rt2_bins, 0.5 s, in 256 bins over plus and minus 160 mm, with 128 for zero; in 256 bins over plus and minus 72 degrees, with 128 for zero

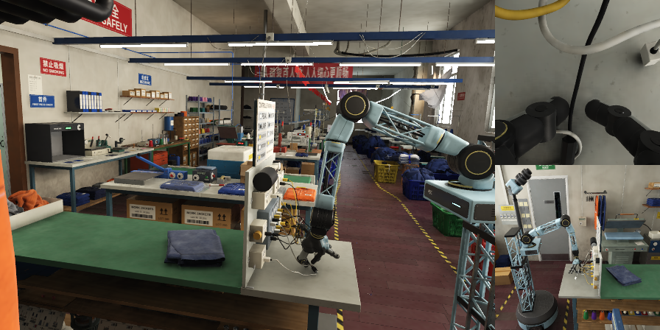R 646 -105 34, 5 -47 -88, -87 -45 18, 15, tips 0 -20 175, 30 125 157, 0 18 178, -30 125 157. Base. Camera 876 1412 702, 4 -99 -15, -100 -5 3

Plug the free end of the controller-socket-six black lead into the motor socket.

0 130 130 128 128 128 128 233 128 130 128 128 128 128 128 126 128 128 128 128 128 128 128
